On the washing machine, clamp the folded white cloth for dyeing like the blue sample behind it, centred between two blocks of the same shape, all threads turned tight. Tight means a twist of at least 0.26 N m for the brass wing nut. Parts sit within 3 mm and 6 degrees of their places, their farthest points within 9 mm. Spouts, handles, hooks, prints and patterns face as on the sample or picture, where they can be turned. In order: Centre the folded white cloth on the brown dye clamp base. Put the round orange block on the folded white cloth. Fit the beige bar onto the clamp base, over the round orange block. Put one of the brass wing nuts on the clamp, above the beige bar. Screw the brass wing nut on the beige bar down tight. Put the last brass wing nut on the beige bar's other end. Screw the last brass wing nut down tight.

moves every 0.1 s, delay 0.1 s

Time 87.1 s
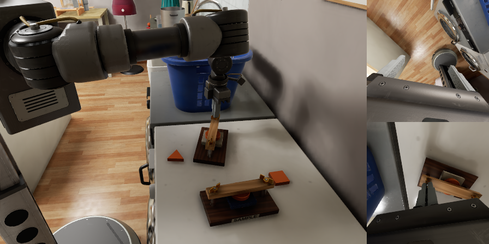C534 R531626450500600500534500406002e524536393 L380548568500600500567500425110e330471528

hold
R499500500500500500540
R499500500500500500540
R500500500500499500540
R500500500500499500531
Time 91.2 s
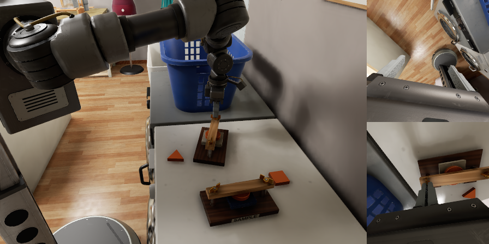C534 R531626450500600500484500401002e522523398 L380548568500600500567500425110e330471528

R500500500500514500500
R500500500500537500500
R500500500500556500500
R500500500500564500500
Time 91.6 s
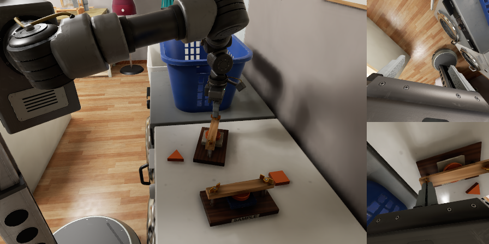C534 R531626450500600500464500407002e522525397 L380548568500600500567500425110e330471528

R500500499500565500500
R499500499500565500500
R499500500500565500500
R499500500500566500500e502509496
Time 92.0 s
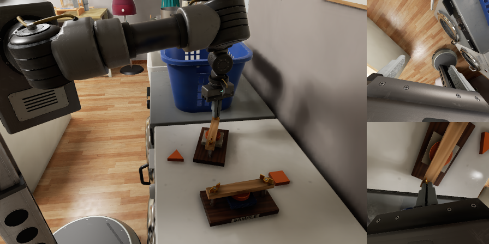C534 R531626449500600500405500467002e523530395 L380548568500600500567500425110e330471528

R500500500500565500500
R500500500500565500500e501504498
R500500500500565500500
R500500500500565500500e500500500
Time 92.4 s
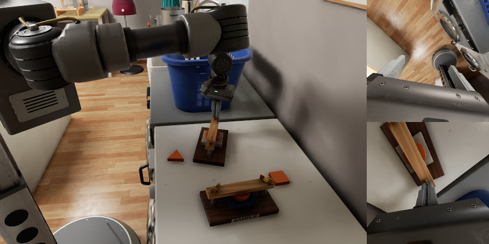C534 R531626449500600500415500553002e524534394 L380548568500600500567500425110e330471528

R499500500500565500500e500500500
R499500500500566500500e500497500
R499500500500566500500e500500500
R500500500500565500500e500499500
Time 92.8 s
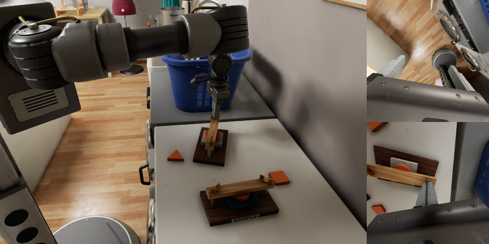C534 R531626449500600500499500600002e524534394 L380548568500600500567500425110e330471528

R500500500500565500500e500501500
R500500500500565500500e500499500
R500500500500565500500e500500500
R500500501500566500500e499499502
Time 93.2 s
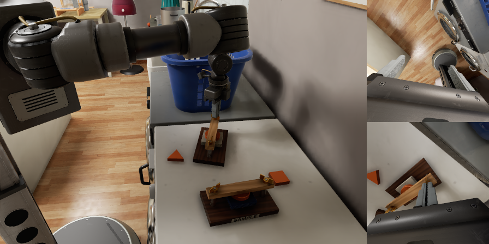C534 R531626449500600500576500565002e524534394 L380548568500600500567500425110e330471528

R500500501500565500500e500501500
R500500500500565500500e500499500
R500500500500565500500e500500500
R500500500500566500500e500500500
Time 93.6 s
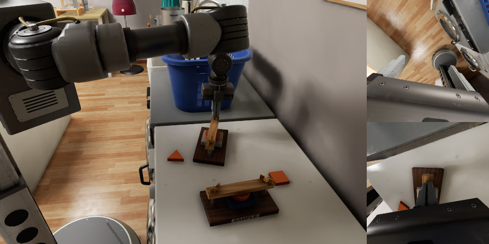C534 R531626449500600500600500493002e524534394 L380548568500600500567500425110e330471528

R500500500500566500500e500502500
R500500500500565500500
R500500500500552500500
R500500500500528500500
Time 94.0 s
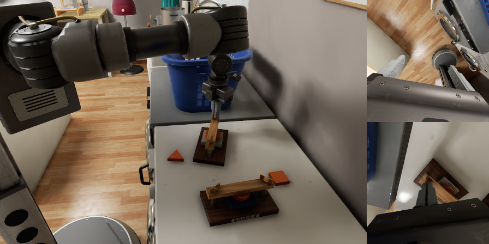C534 R531627450500600500549500413002e524536393 L380548568500600500567500425110e330471528

hold
hold
hold
R500500500500500500540
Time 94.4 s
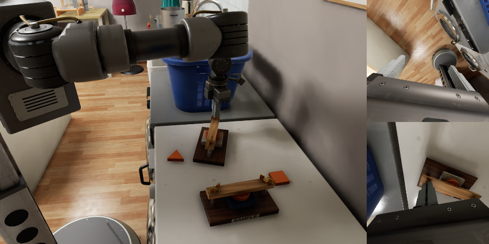C534 R531627450500600500535500406002e524536393 L380548568500600500567500425110e330471528

R500500500500500500540
R500500500500500500540
R500500499500500500528
hold
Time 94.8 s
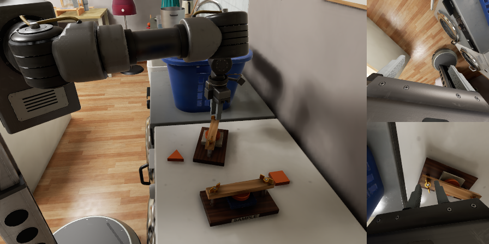C534 R531627450500600500535500406040e524536393 L380548568500600500567500425110e330471528

hold
R500499500500487500500e499493502
R500499501500463500500
R500499501500444500500
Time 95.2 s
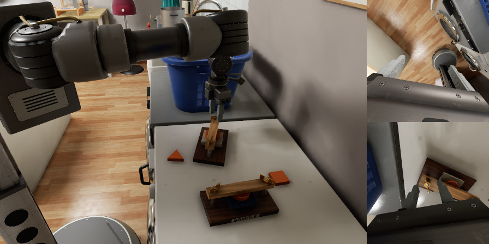C534 R531626450500600500554500416046e524534394 L380548568500600500567500425110e330471528

R500500500500437500500
R500500500500435500500e498486503
R501500499500435500500
R501499500500435500500
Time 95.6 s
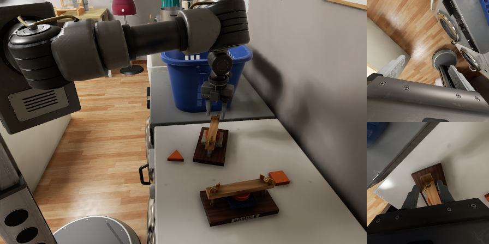C534 R531626450500600500597500476046e524531395 L380548568500600500567500425110e330471528

R500500500500435500500e497488505
R499500500500435500500e498492503
R500500500500435500500
R500500499500435500500e500500500
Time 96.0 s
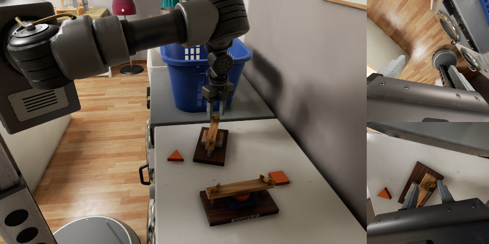C534 R531626450500600500581500559046e523527396 L380548568500600500567500425110e330471528

R500499500500435500500
R500500500500435500500e501502498
R500500500500435500500
R500500499500435500500e501502498
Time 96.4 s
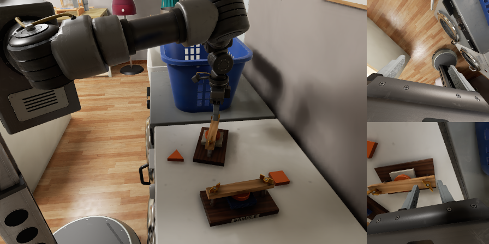C534 R531627450500600500494500600046e522526397 L380548568500600500567500425110e330471528

R500499500500435500500e501502498
R500500500500435500500
R500500500501435500500e500500500
R500500500501435500500
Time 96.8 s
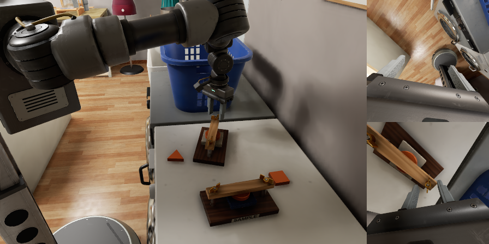C534 R531626450500600500426500567046e522527397 L380548568500600500567500425110e330471528

R500500500500435500500e501502498
R500500500500435500500
R500500500500436500500e500500500
R500500500500435500500e500500500
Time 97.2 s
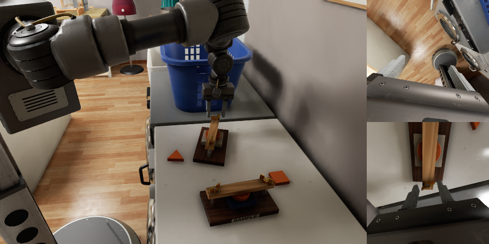C534 R531627450500600500401500485046e522526397 L380548568500600500567500425110e330471528

R500500499500435500500e501502498
R500500499500435500500
R500500500500435500500
R500499500500447500460
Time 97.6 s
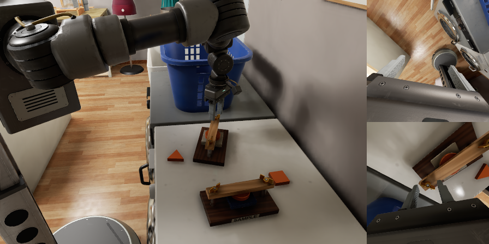C534 R531627449500600500458500409046e522525397 L380548568500600500567500425110e330471528

R500499500500471500460
R500500500500491500460
R500500500500499500464
hold
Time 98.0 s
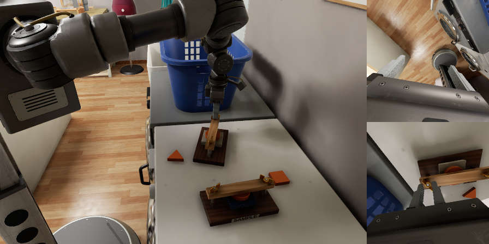C534 R531626450500600500483500401015e521523398 L379548568500600500567500425110e330471528

hold
hold
hold
R500500500500514500500
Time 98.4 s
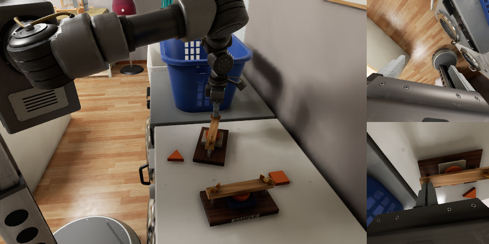C534 R531626450500600500483500401002e521523398 L380548568500600500567500425110e330471528

R500500500500537500500
R500500500500556500500
R500500500500564500500
R500500500500565500500
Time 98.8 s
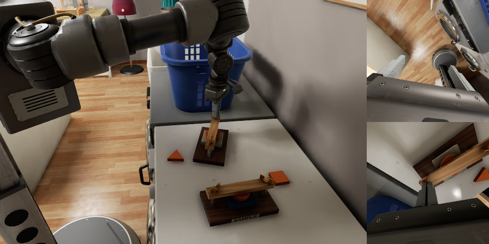C534 R531626450500600500436500423002e522526397 L380548568500600500567500425110e330471528

R499500500500565500500e503511495
R499500500500565500500
R499500500500565500500
R500500500500566500500
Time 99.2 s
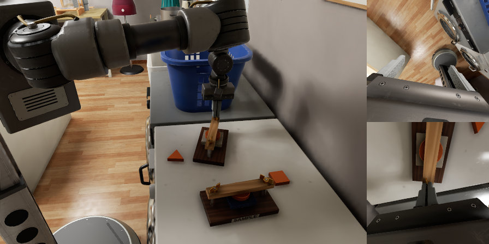C534 R531627450500600500400500501002e524531395 L380548568500600500567500425110e330471528

R500500500500566500500e501505498
R500500500500565500500
R500500500500565500500e500497500
R500500500500566500500
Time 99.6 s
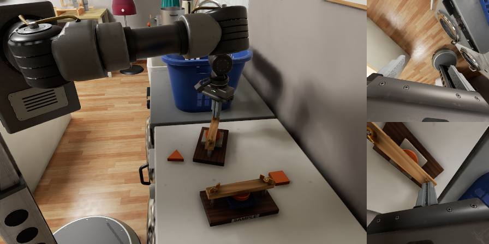C534 R531627450500600500447500585002e524534394 L380548568500600500567500425110e330471528

R500500499500565500500e500501499
R499500500500565500500e500499500
R500500499500565500500e499499501
R500500499500566500500e500498500
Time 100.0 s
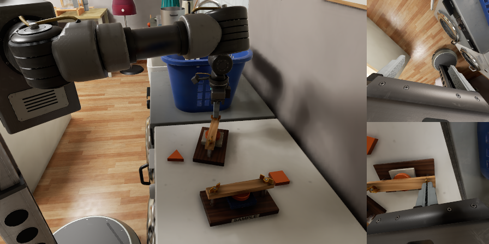C534 R531627450500600500521500598002e524534394 L380548568500600500567500425110e330471528

R500500499500565500500e500500500
R500500500500565500500e500500500
R500500500500566501500e500500500
R499500500500565501500e500499500
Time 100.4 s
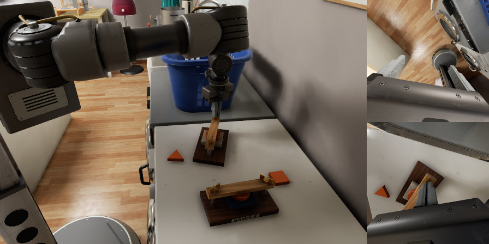C534 R531627450500600500594500535002e524534394 L380549568500600500567500425110e330471528

R499500500500565500500e500501500
R499500500500556500500e500499500
R500500500500541500500
R500500500500528500500
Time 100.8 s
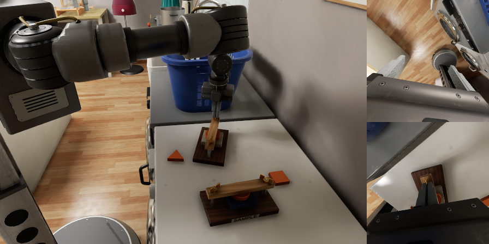C534 R531627450500600500592500462002e524534394 L380548568500600500567500425110e330471528

R500500500500523500500
R500500500500522500500
R500500500500521500500e500501500
R500500500500530500500e499495502
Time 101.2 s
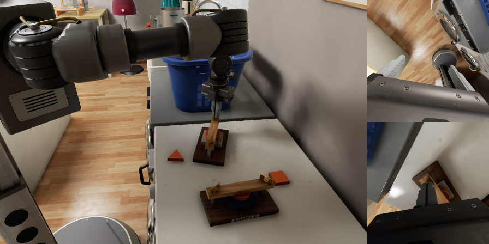C534 R531627450500600500579500438002e524535394 L380548568500600500567500425110e330471528

R500500500500546500500
R500500500500545500500
R500500500500527500500
hold
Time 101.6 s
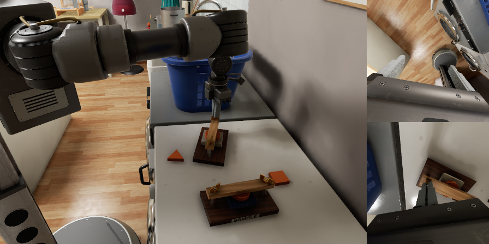C534 R531627450500600500537500407002e524536394 L380548568500600500567500425110e330471528

hold
hold
R499500500500500500540
R500500500500500500540
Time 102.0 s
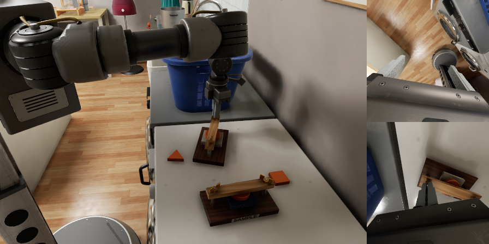C534 R531627450500600500534500406005e524536394 L380548568500600500567500425110e330471528

R500500500500500500540
R500500499500500500527
hold
hold
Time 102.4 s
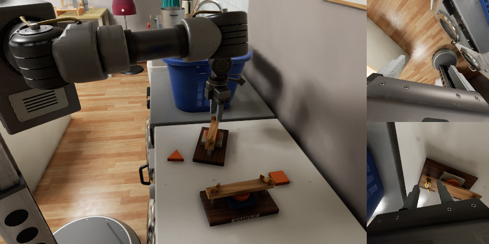C534 R531627450500600500534500406046e524536394 L380548568500600500567500425110e330471528

R500500500500487500500e500493501
R500500500500463500500
R500499500500444500500
R500500500500436500500
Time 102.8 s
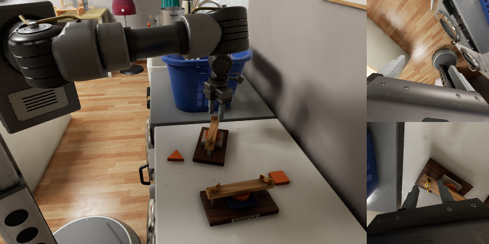C534 R531627449500600500561500421046e524534394 L380548568500600500567500425110e330471528

R500499500500435500500e498487503
R500500500500435500500
R500499500500435500500e497484504
R500500500500435500500
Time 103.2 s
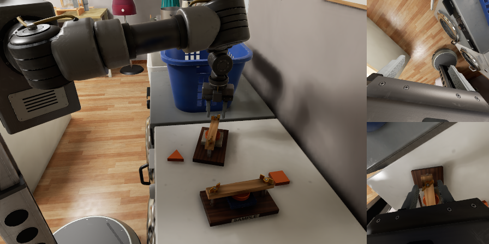C534 R531627449500600500600500496046e523530395 L380548568500600500567500425110e330471528

R500500500500435500500e498492503
R500500500500435500500
R500500500500434500500e500500500
R500499500500435500500e500500500
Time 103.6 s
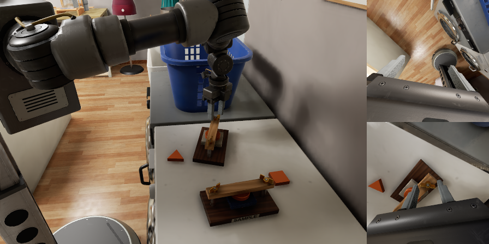C534 R531627450500600500566500575046e522526397 L380548568500600500567500425110e330471528

R500500500500435500500e501502498
R500500500500435500500e501502498
R500500500500434500500
R500500499500435500500e500500500
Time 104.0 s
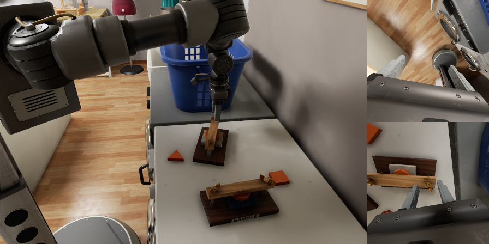C534 R531627450500600500473500596046e522527397 L380548568500600500567500425110e330471528

R500500500500435500500
R500500500500435500500e501502498
R500499500501435500500
R500500499500435500500e501500497
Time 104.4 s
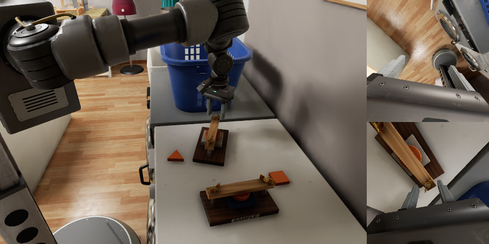C534 R531627450500600500413500549046e522526397 L380548568500600500567500425110e330471528

R500500500500435500500e500500500
R500500500500435500500e500503501
R500500500500434500500e501502498
R500500500500435500500
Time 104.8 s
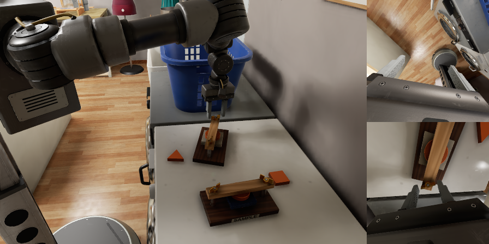C534 R531627450500600500407500464046e522527397 L380548568500600500567500425110e330471528

R500500500500435500500
R500499500500435500500
R500499500500447500460
R500500500500471500460
